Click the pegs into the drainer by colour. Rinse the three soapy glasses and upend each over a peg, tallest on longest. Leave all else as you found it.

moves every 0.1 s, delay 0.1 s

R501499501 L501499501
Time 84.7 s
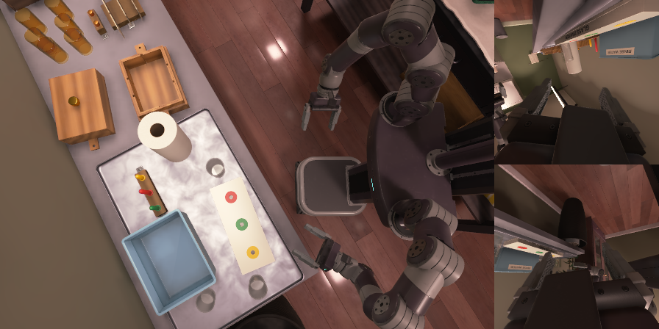C581 R562751321492573432599514504094e588644352 L543752223415508551450461423094e588680185

B503499504
B512498514
B524495528
R497501500 B536493542
B546492554
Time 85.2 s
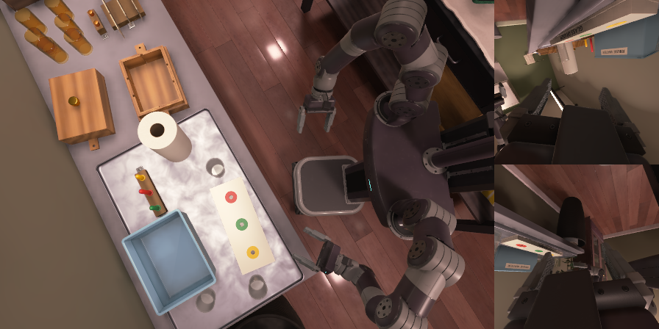C581 R556750318495573432599515509094e581644350 L542751218412508547454461420094e587680184

B555492563
B560491570
B563490574
B563490574
B561491571
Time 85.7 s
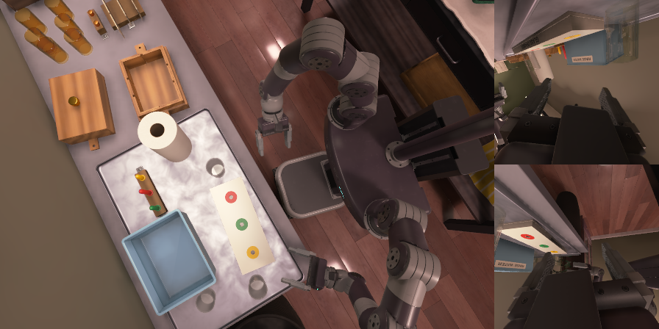C581 R523751301511573433594514530094e540644337 L531752201404508527472461412094e584680176

B556492566
B549492557
B539493546
B529495534
B516497519
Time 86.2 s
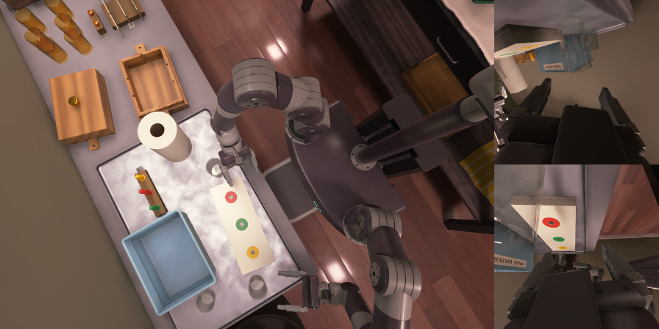C581 R493751274526573437585514551094e504644315 L524752179400508504493461408094e582680168

hold
hold
hold
hold
hold
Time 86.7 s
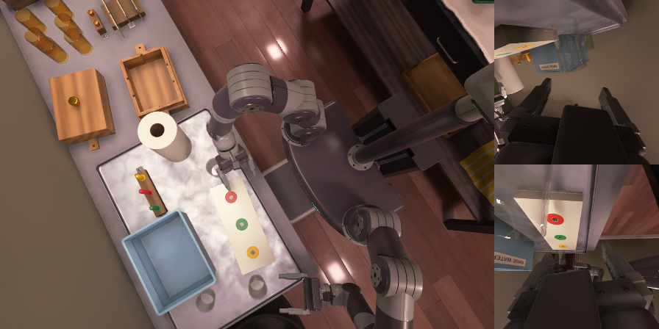C581 R493751272527573437584514553094e499644312 L526751178400508502495461408094e583680167

R494499498501499503460 L498501501498501499500
R490497497502497506460 L500501503495501498500
R484494494503495511473 L501501506492502497500
R478491492503494514500 L501502508490504496500
R474490490504493516500 L500504508489505496500
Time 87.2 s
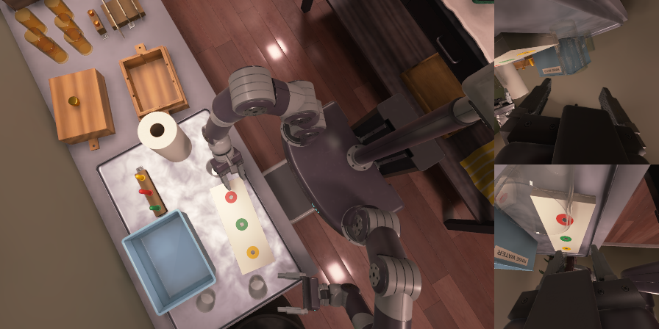C581 R487749269522578441579521558050e501642310 L525752178401511503492453412094e582679167

R472490489505493517500 L499504508488504496500
R472491489505493517500 L499504507487504495500
R472492491505493517500 L499504508488504495500
R472493493505493517500 L500504508488505495500
R472494495505493517500 L501504508488505495500
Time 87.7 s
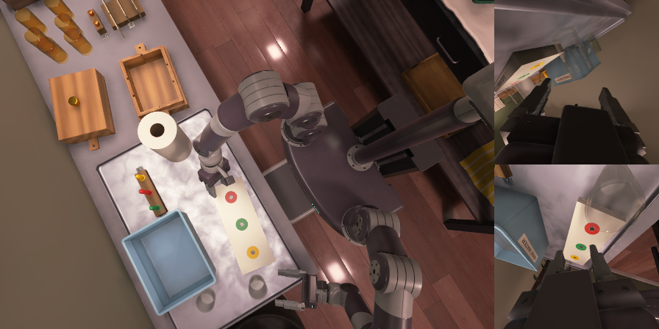C581 R472745263505587450562536569050e507639305 L524755182402521507481437425094e580676169

R472498497506493516500 L501504507488505496500
R471501500506494516500 L501504507488504496500
R470503501507494516500 L501504507488504495500
R470504503508493516500 L501503507488505495500
R470504504508493516500 L502503507488505496500
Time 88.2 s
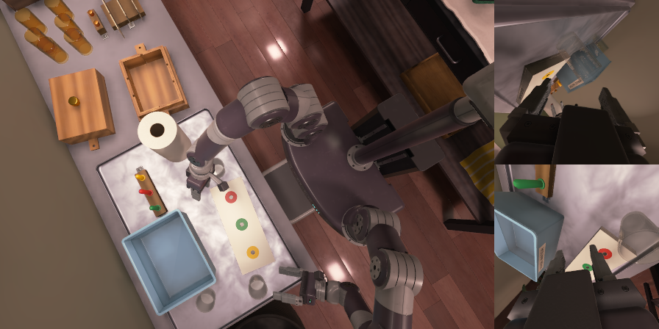C581 R457745262484590460541543580050e507639302 L524758185405531510469424442094e578672172

R470504504508493516500 L502504507488505496500
R470503503508493516500 L502504506488505495500
R469503503509493516500 L502504506488505495500
R469503503509493515500 L503503506489505495500
R469502503510493515500 L503504506489505496500
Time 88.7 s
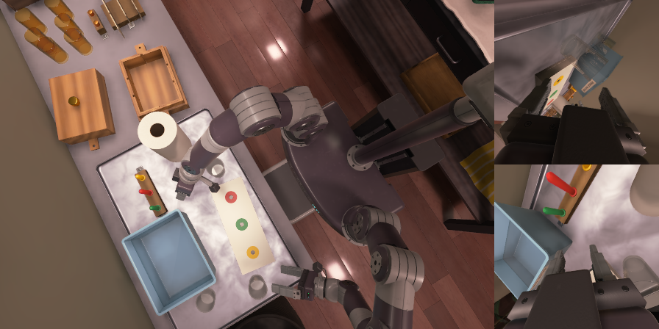C581 R440747263464588470518538591050e503643299 L525760188409541510459417463094e577669175

R469502503510493515500 L503504505488505496500
R469502503510494515500 L503504505488506495500
R469502503510494515500 L504504505488506495500
R469501502510493515500 L504504505489505495500
R470501501510493515500 L504504505489505495500
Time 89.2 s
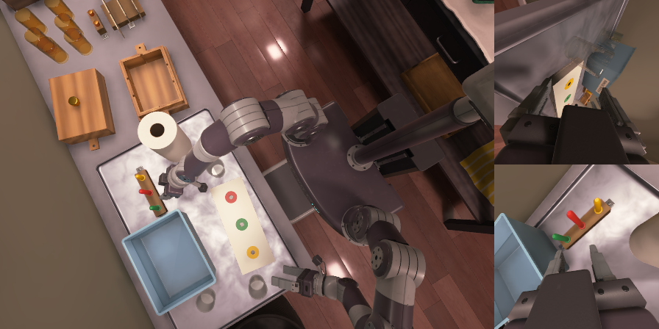C581 R424748263444581480499524597050e497649295 L526763190414550510449415485094e575666178

R471501501510494515500 L504505504488506495500
R472501502510494514500 L505506504489506495500
R474500502509494513500 L505505503490505496500
R481500502507496511500 L504504503492504497500
R488500502505497507500 L503502502495503497500
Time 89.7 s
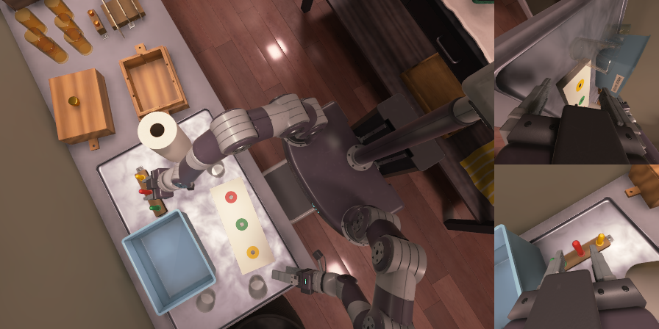C581 R409749263428568485484505599050e491656292 L528765191419558507442419506094e574663182

R494500501503499504500 L502501501
hold
L501499501499500500500
hold
hold
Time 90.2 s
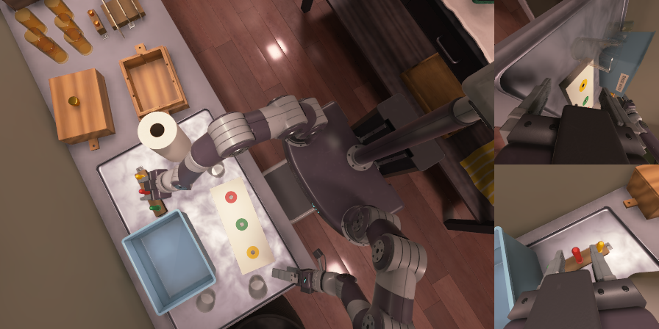C581 R406749263425565487483500598050e490658291 L529766191421560506440420511094e574663183

R501499502
hold
hold
L501499502
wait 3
R496506499500499500500
R491513498500498500500
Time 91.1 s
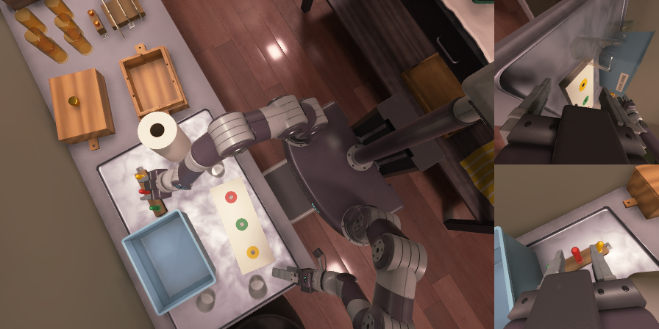C581 R406749263425565487483500598050e490658291 L529766192420560506440420511094e574663183

R489517498
R490515498500499500500
R495509499
hold
hold
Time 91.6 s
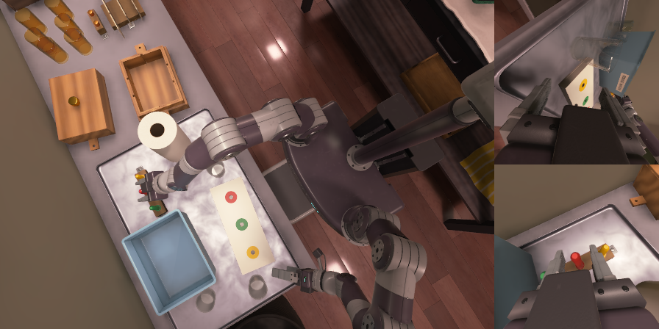C581 R401756262426565485481500598050e485665289 L528766192421560506440420511094e574663183

hold
hold
hold
hold
R501499502
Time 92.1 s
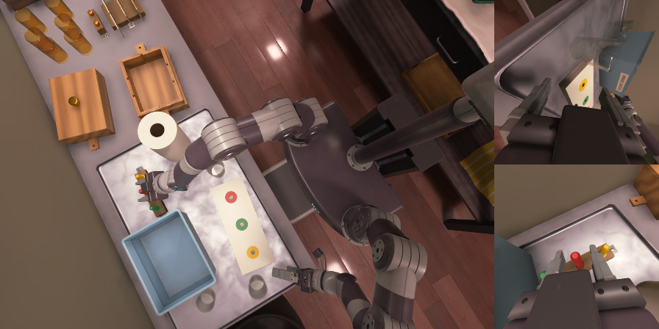C581 R401756262425565485480500598050e485665290 L529766192421560506440420511094e574663183

hold
hold
hold
R500499499
R500498497
hold
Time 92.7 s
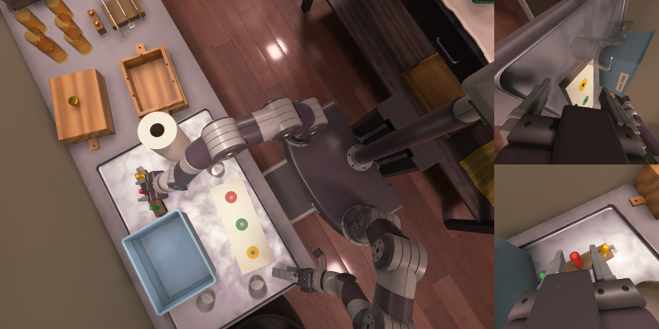C581 R401756262425565485480500598050e485665290 L529766192420560506440420511094e574663183

hold
hold
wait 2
R501499501500500500460
R501499501500500500460
R501499501500500500468
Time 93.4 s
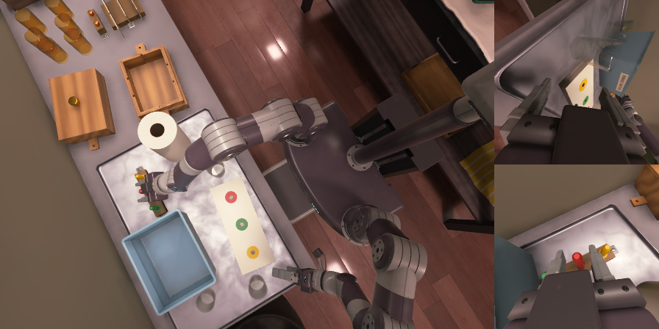C581 R401756261425565485480500598032e485665289 L529766192421560506440420511094e574663183

hold
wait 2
R500491501500498501500
R500483500500497501500
R504480500500497500500
R510481500500497500500
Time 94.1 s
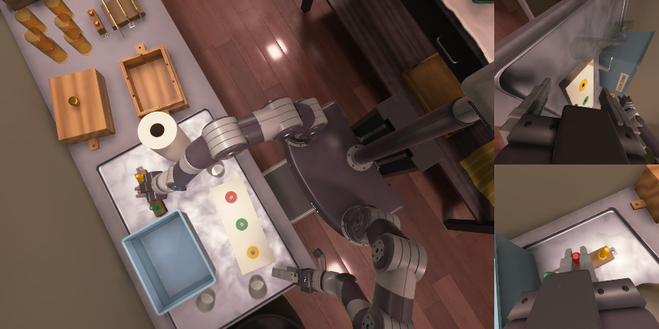C581 R401753261425564484478500598015e486663290 L529766192421560506440420511094e574663183

R523483500500496500500
R535485499500496500500
R546489498501496499500
R551492499501496499500
R554495499501496499500
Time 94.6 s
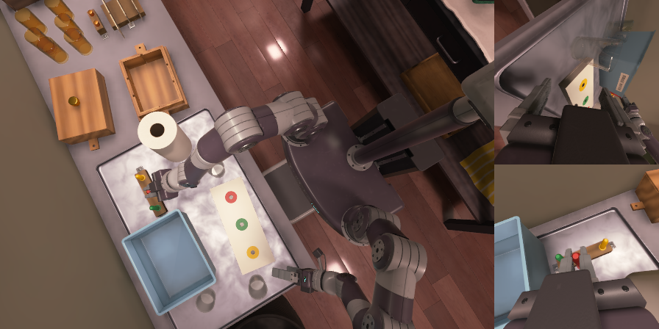C581 R412745261426564479473499596015e496653292 L529766192421560506440420511094e574663183

R554496499501496499500
R554498498501496499500
R553500497500496500500
R553501497500495500500
R553501497500495500500
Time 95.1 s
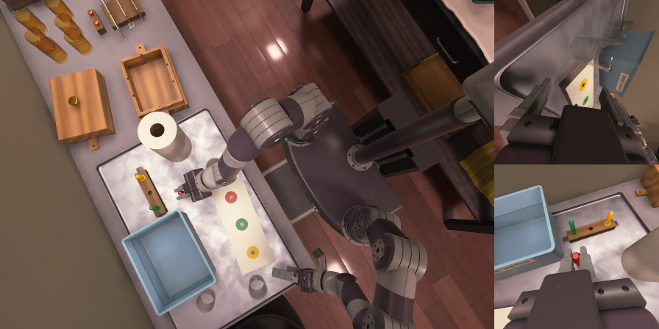C581 R442743259428565475465498594015e510645293 L529766192421560506440420511094e574663183

R554502498500495500500
R554503498499494500500 L501499501
R552504499499494500500
R548505500499494500500
R537505501499495499500e516501499
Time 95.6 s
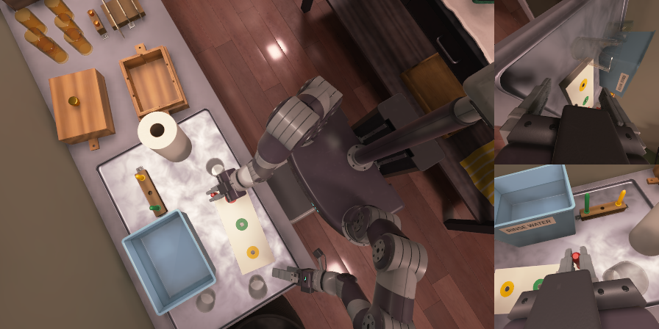C581 R470744257431564467457499590015e523641292 L529766192421560506440420511094e574663183

R525503501499497499500e512502501
R512501501e507501502
R504500501500499500500e503501501
hold
hold
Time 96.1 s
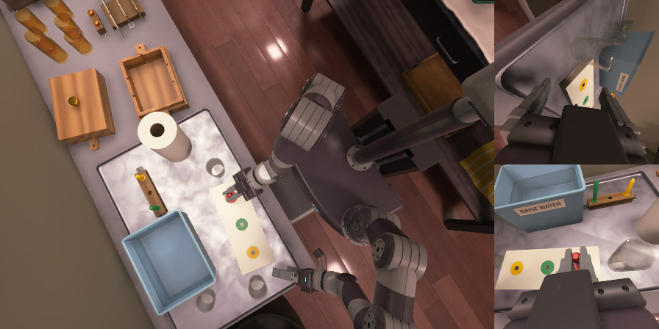C581 R481746257433564463452500588015e529642292 L529766192420560506440420511094e574663183

R502505500
R503510499
R503511499
R502510500
R501509501
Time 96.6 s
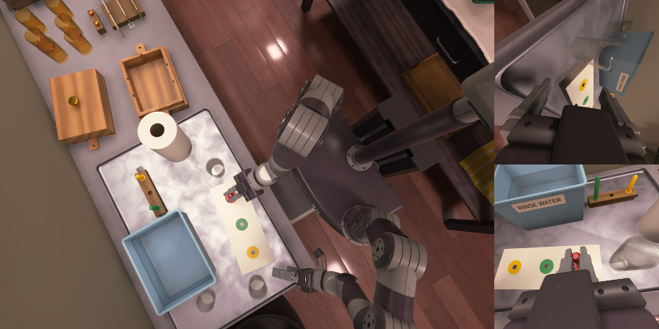C581 R482749256433564463452500588015e527644288 L529766192420560506440420511094e574663183

R501508501
hold
hold
hold
hold
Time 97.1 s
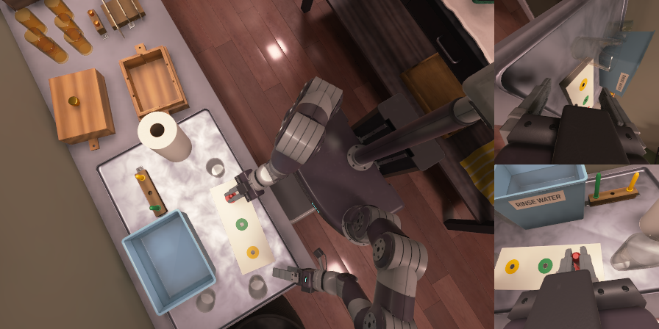C581 R482752256432563463452500588015e526647285 L529766192420560506441420511094e574663183

R500507501
R500510501
R500513501
R499517501
R498520501
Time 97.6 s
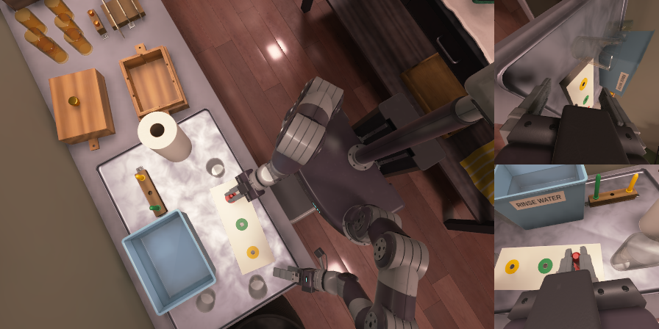C581 R482752256431562463452499588015e526648284 L530766192420560506441420511094e574663183

R498523501
R498524501
hold
hold
hold
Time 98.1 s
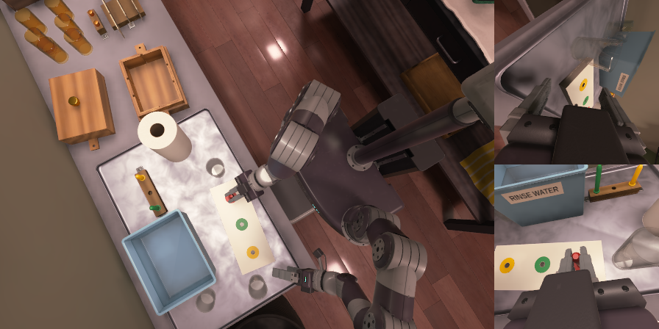C581 R482756256433564463452500588015e524651282 L529766192420560506440420511094e574663183

R500502501
R500500501
R500499501
hold
hold
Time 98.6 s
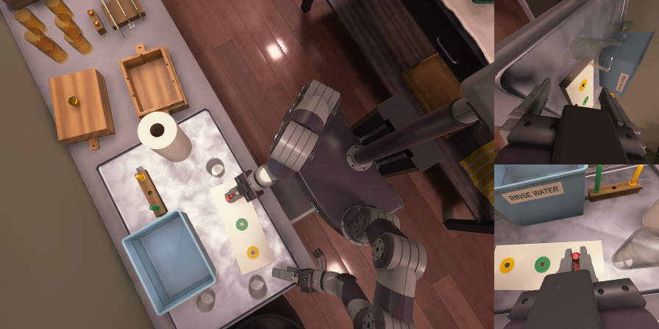C581 R482756256433565463452500588015e524650282 L529766192421560506440420511094e574663183

hold
hold
R501500501500500500534
R501500502
R504494504500499500500
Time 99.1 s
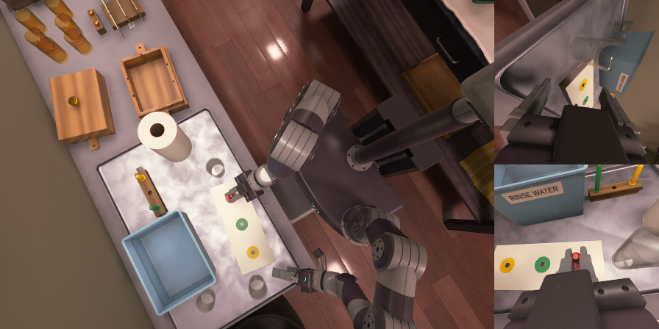C581 R482756256433565463452500588015e524650282 L529766192420560506440420511094e574663183

R508485507
R511477509499498500500
R509474510499497500500
R500477507
R488482502
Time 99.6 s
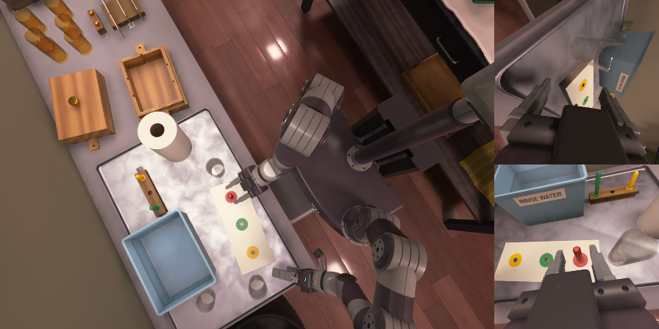C581 R486748259434564461449501586049e529643291 L529766192420560506440420511094e574663183

R472487499
R459490498
R451494500
R448496503501501500500
R447499504501501501500
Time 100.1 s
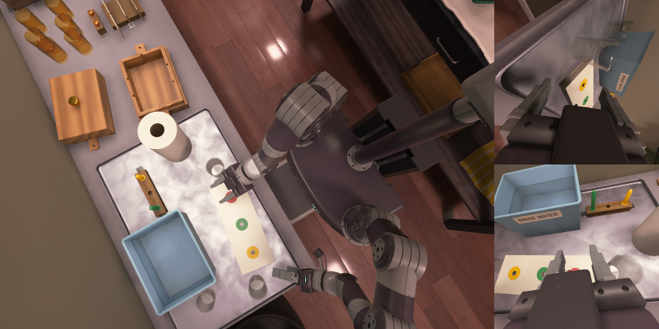C581 R470741259434564461449500586049e525640299 L529766192420560506440420511094e574663183

R447501504
R447503504
R447504502500500500500
R447507498500499500500
R449510493500498500500
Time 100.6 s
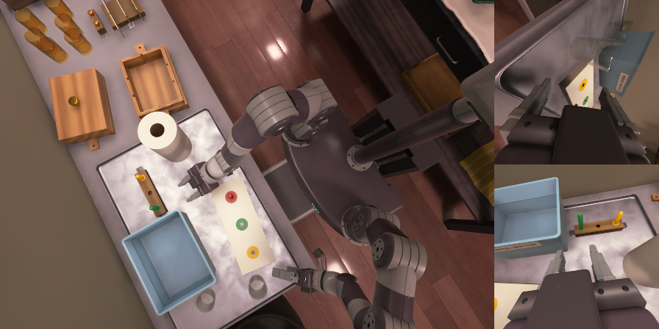C581 R442742261434565462449499586049e510644299 L529766192420560506440420511094e574663183

R454516485499498500500
R458520479499497500500
R466521478499497500500
R475521480498497500500
R482520483498497501500
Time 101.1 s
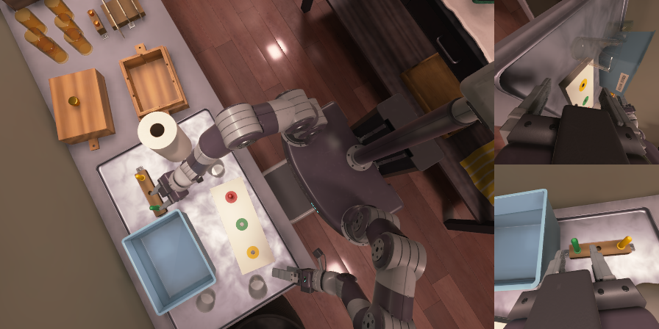C581 R419751253436565459445499584049e493657294 L529766192421560506440420511094e574663183

R485520486
R488518489499498500500
R491515491
R496509495500499500500
hold
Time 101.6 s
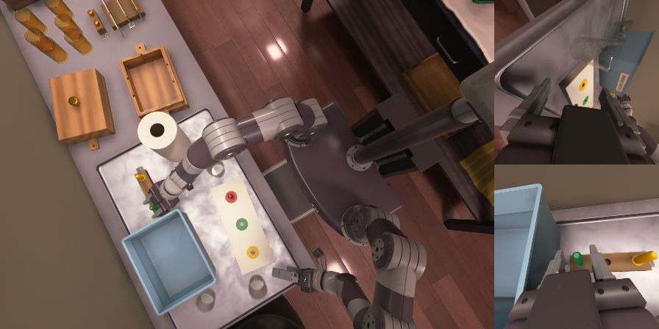C581 R410761246438565456442500582049e485668290 L529766192421560506440420511094e574663183

hold
hold
hold
hold
R500500501500500500460
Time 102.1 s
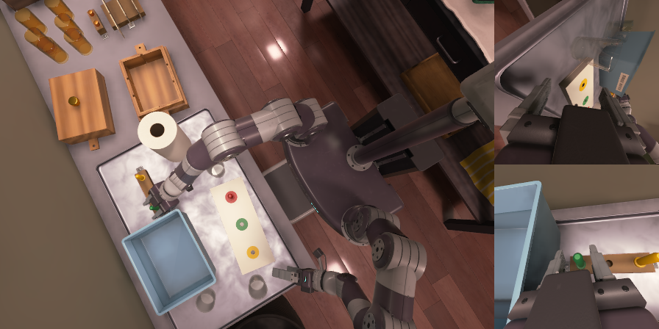C581 R410761246438565456442500581049e484669289 L529766192420560506440420511094e574663183

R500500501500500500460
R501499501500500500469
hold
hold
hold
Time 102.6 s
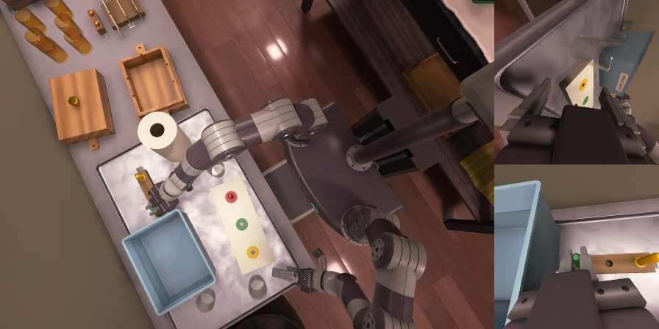C581 R410762246438565456442500581016e484669289 L529766192421560506440420511094e574663183

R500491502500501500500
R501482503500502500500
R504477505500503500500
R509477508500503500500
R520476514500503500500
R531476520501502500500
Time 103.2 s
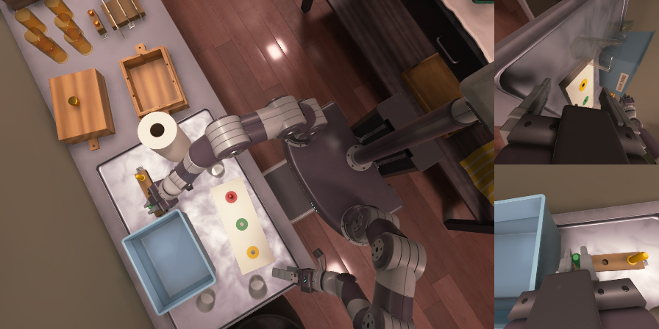C581 R412754248436565458445500583017e488663291 L529766192420560506440420511094e574663183

R540477524502502500500
R545480523502502500500
R547485516
R549491508501500500500
R549497497
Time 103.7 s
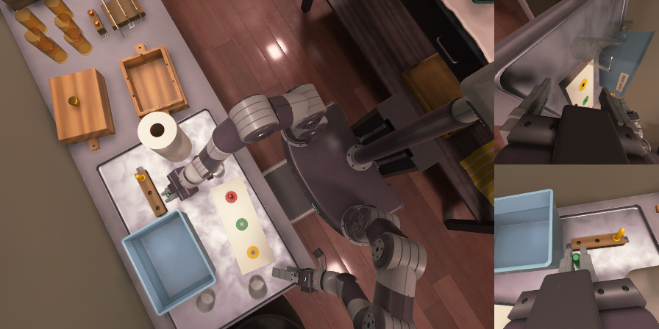C581 R432743258435565461448498585016e504648297 L529766192420560506440420511094e574663183

R550502487500498500500
R550505481500497499500
R549507477499497499500
R548509475499497499500
R548509474499496500500
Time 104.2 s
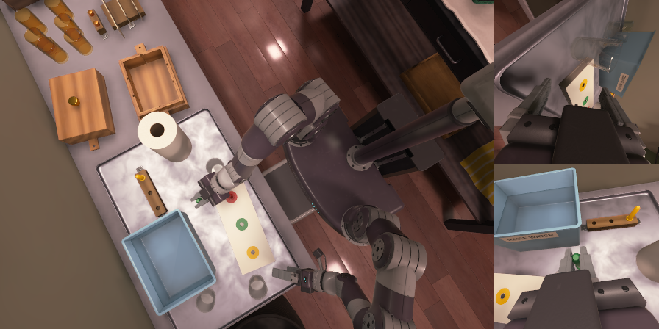C581 R457744251436565460446498584016e517644294 L529766192421560506440420511094e574663183

R548509474499496500500
R547509474499496500500
R546509474499496500500
R543508477
R534506482499497500500
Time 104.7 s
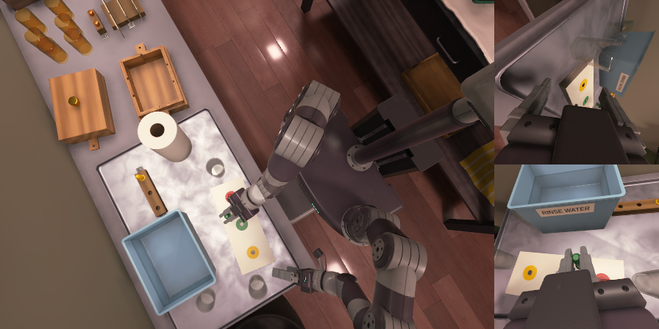C581 R481749237438565455441500581016e527646283 L529766192421560506440420511094e574663183

R523504489
R512502495
hold
hold
hold
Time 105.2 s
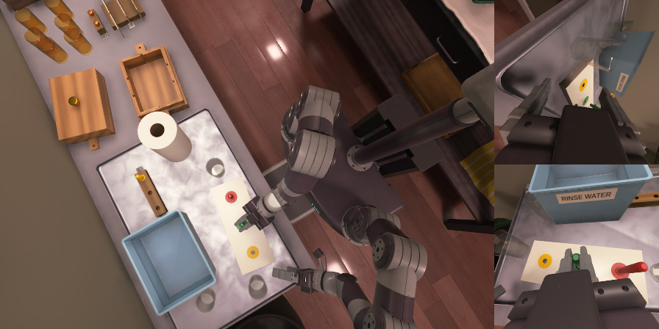C581 R492751231439564453439500579016e533648278 L529766192420560506440420511094e574663183

hold
R501506499
R501512498499500499500
R501513499
R500511500499500499500
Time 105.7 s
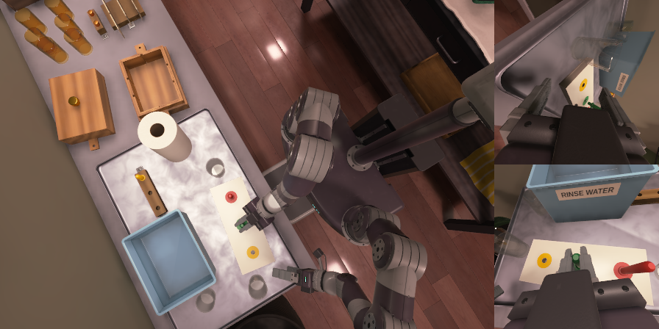C581 R492754230440565453439501579016e532650275 L529766192420560506440420511094e574663183

R500510501
R500508502
R501504502
hold
hold
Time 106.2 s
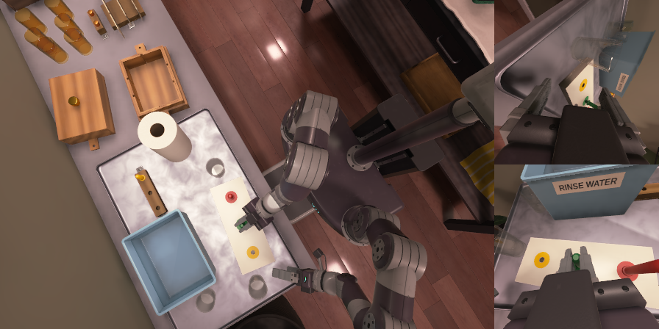C581 R492759230440564452439502579016e531654272 L529766192420560506440420511094e574663183

R501503502
R501507502
R501509502
R501508502
R501509502
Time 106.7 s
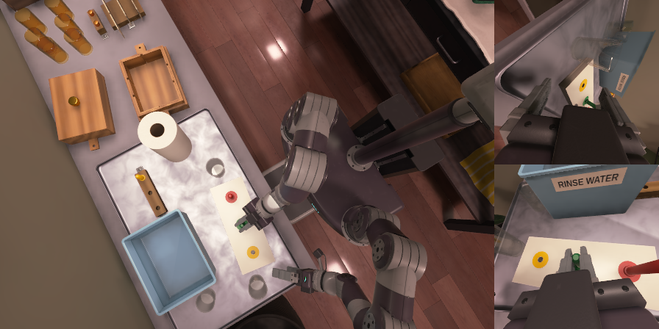C581 R492761230440564452439502579016e531656270 L529766192420560506440420511094e574663183

R501509502
R501508502
hold
hold
R501504502
R501500502
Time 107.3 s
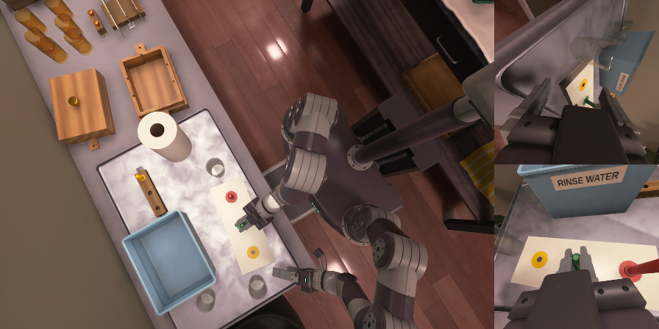C581 R492762230439563452439502579016e530657269 L529766192420560506441420511094e574663183

R501499502
hold
hold
R501500502500500500534
R501499502
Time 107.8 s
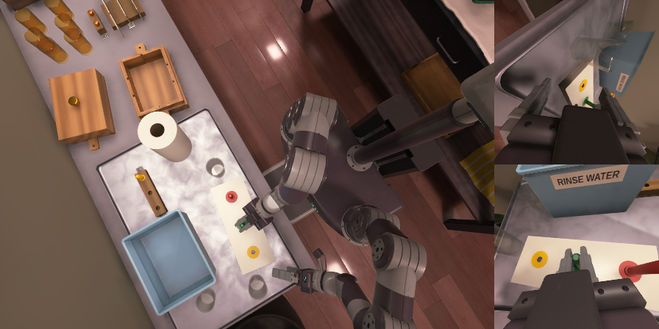C581 R492762230440565453439502579016e530657270 L529766192420560506440420511094e574663183

R505493506
R509484510
R513475514499501500500
R513470516499502500500
R503473516500504500500
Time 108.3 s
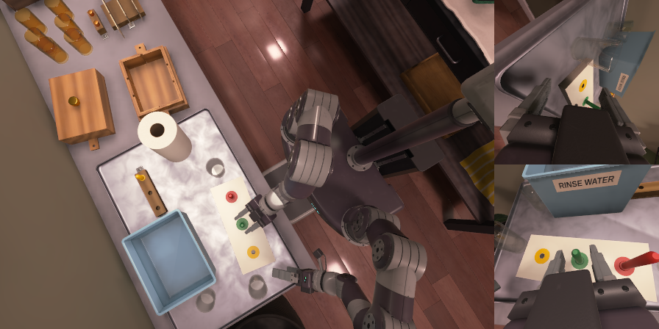C581 R495756233440565453439502580050e534652275 L529766191420560506440420510094e574663183

R489478514501505500500
R470483514501508500500
R457486516502510501500
R449489520502511501500
R446492523502511500500
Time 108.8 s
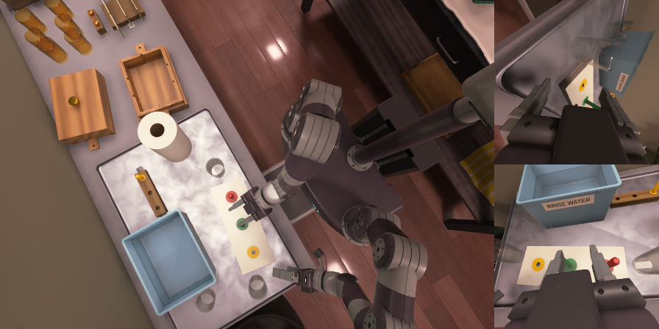C581 R489746240436565459447502585050e532643285 L529766192420560506441420511094e574663183

R447495526502512500500
R448497528502512501500
R448498529502511501500
R448499529501511500500
R448501528501511500500
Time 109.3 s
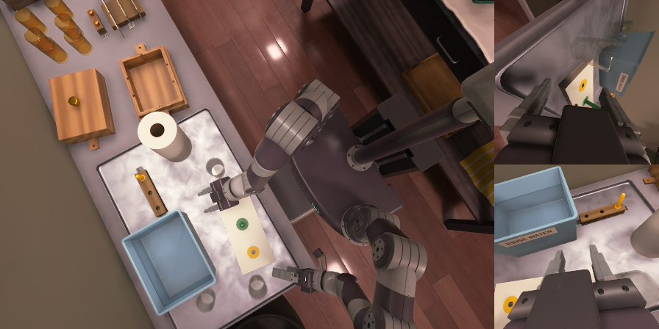C581 R459743253429566475466498594050e520643290 L529766192420560506440420511094e574663183

R448502526501510501500
R447505523500510501500
R446508521499509501500
R446513519499509501500
R448516518499508501500
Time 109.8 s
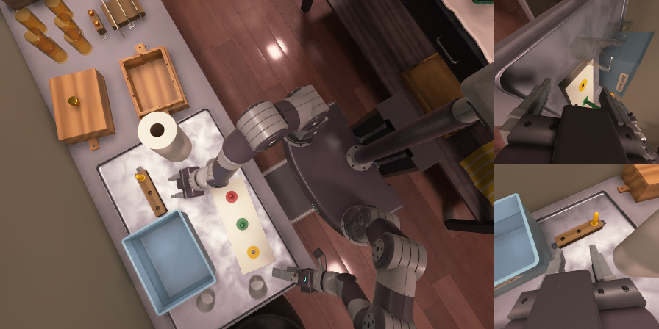C581 R431745266426566488482498598050e505648292 L529766192420560506440420511094e574663183

R450520518499508502500
R452523519498507502500
R457524517498507502500
R463524515498506502500
R471524510499504502500
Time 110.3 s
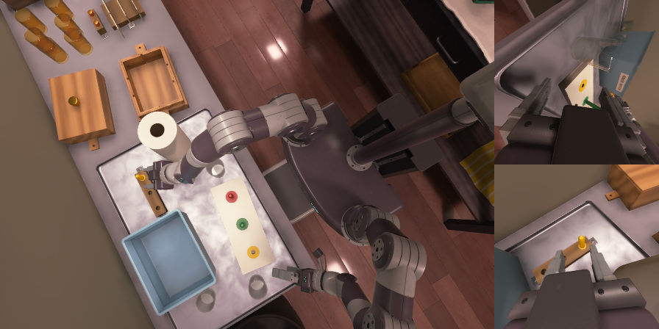C581 R405756275424565497496500600050e487663293 L529766192421560506440420511094e574663183

R477522506499503501500
R483520502499502501500
R487516501499501501500
R493510501
hold
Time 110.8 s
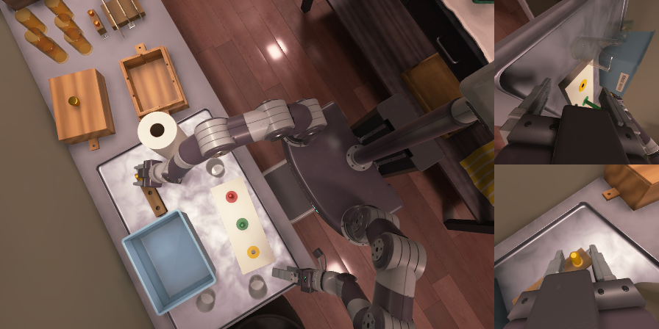C581 R394766278423564500501501600050e478676293 L529766192421560506440420511094e574663183

hold
hold
R501499500
hold
R501498499
